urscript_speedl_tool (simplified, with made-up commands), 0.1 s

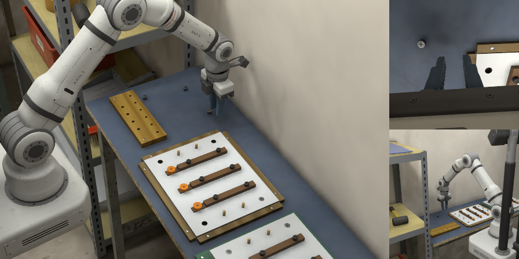R 68 1271 1496, 0 100 -1, 52 -1 -85, 26. Base. Camera 1344, 0 67 74, 100 0 0

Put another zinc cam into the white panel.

speedl(in_tool([0.028, -0.160, 0.069, -0.02, 0.02, 0.13]), a=5)
rq_move(196)
set_base([0.000, 0.000, 0.00])
